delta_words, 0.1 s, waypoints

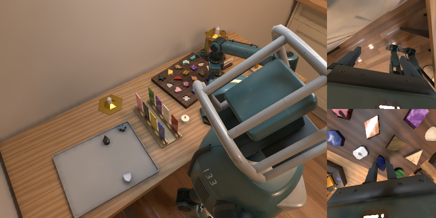R 248 886 905, 0 100 0, 5 0 100, 23. L -110 690 -55, 0 100 0, 10 0 99, 110. Base. Camera 922, 0 78 62, 100 0 0

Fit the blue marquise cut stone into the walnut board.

R right 0 ccw 1 open 6 L right 0 B500500500
